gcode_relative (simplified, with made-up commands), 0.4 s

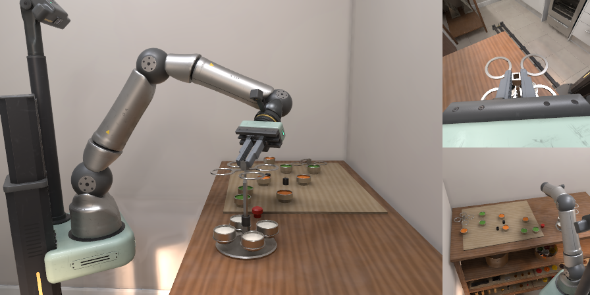R 340 -388 212, -73 -43 -53, -51 86 0, 15. Base. Camera -73 -1094 406, 44 88 -19, 89 -45 -3

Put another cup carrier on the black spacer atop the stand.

G91 G1 X-0.4 Y-0.7 Z-22.4 A0.0 B0.0 C0.0 S7.4
